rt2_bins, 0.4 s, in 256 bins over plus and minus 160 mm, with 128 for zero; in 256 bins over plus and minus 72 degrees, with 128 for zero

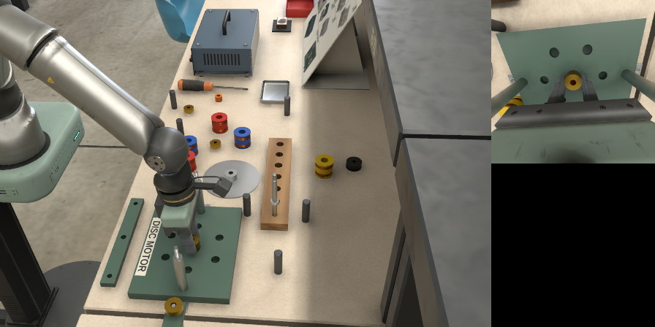R 526 -275 37, 9 0 -100, 0 -100 0, 27. Camera 726 -932 782, -10 76 -64, 99 10 -4

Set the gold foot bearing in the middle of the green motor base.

0 128 128 126 128 128 128 254
